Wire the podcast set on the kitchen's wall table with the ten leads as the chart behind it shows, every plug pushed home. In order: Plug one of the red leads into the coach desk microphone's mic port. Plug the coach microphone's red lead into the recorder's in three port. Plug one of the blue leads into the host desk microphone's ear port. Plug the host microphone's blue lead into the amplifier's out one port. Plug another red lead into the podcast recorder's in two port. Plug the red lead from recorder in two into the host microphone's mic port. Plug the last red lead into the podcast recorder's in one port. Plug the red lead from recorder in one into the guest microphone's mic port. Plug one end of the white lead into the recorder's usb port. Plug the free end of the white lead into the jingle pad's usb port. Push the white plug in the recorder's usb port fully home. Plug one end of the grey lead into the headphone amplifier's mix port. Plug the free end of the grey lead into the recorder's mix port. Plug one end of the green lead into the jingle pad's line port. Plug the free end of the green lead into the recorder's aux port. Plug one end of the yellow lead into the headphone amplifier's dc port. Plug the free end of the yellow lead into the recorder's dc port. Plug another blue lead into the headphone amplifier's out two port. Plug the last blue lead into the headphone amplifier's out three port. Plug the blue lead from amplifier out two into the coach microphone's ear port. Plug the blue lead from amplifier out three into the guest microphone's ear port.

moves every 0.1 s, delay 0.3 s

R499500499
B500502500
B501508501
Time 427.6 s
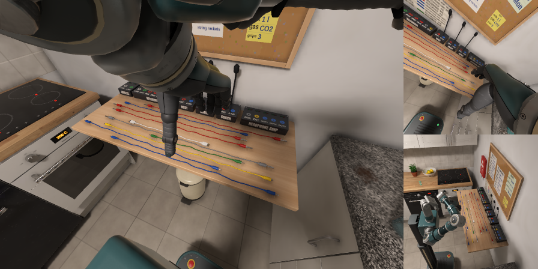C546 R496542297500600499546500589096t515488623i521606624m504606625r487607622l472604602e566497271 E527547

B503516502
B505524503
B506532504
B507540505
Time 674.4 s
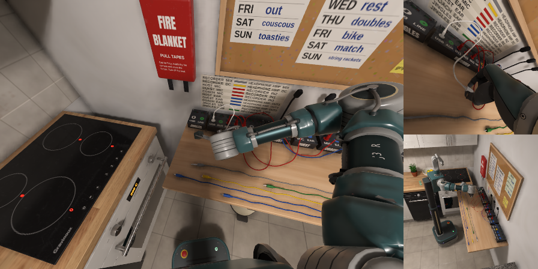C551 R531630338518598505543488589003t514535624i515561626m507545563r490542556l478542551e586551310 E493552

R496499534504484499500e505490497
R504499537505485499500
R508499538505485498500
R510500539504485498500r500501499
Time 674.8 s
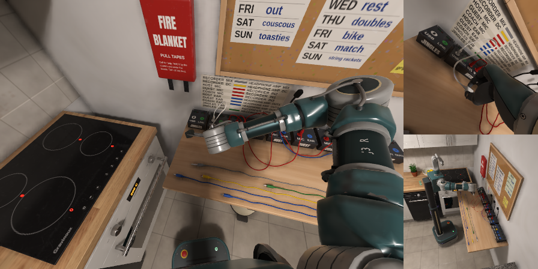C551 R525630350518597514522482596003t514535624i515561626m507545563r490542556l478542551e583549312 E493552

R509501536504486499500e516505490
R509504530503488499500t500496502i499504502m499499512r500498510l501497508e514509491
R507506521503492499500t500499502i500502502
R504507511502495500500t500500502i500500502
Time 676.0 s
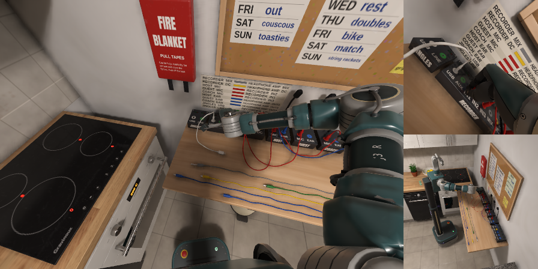C551 R529634373515595526493474596000t515541625i517551625m506544572r490540564l479539558e590552307 E493552

Rr500500502l500500502
Rm500500503l500500502
Rr500500502
Rl500500501
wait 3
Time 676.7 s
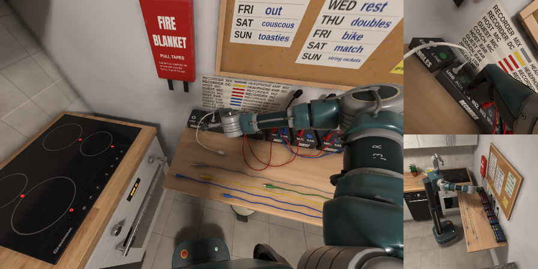C551 R529634373515595526494475596000t514539625i517551625m506544574r490540565l479539559e590552307 E493552

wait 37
Ri500502500
hold
Rt500502499
hold
Rt500503499
Ri500501500
Rt500504499
hold
hold
R499499498t500503499
R498494493499502500500t500501499i499503500
R496488486497504500500t500495499i499509501
R494478476494508500500t500489500i498516502
R492471467492511501500t500489499i498517501
R491473460491512501500t500492500i498515500e496484501
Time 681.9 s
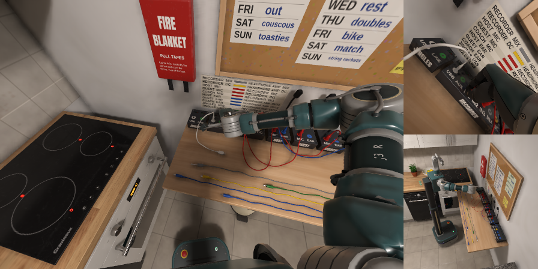C551 R529632371515596524496476597000t514538624i517551625m506544574r490540566l479539559e590551307 E493552

R491483458490513500500e493487504
R492501459489513500500i500502498e489498507
R492518463490513500500t501500500i500499499e489509509
R494530471492510500500e488517509
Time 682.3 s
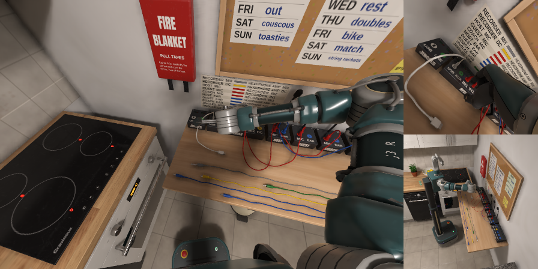C551 R526622356517598510512488598013t514527624i515568626m506544574r490540566l479539559e589545308 E493552

R496533480494507500500e488517508
R498527489t500501500
R498518495
R499508498
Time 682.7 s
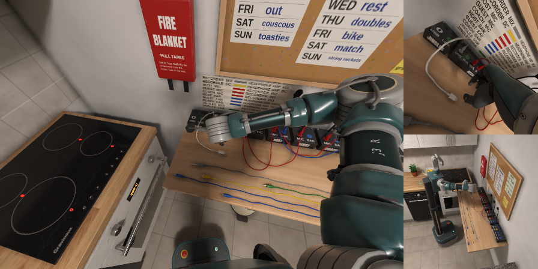C551 R524632344517598496526499596013t515527624i515567625m506544574r490540566l479539559e584550311 E493552

R499502498500500500500
R499499499
hold
hold
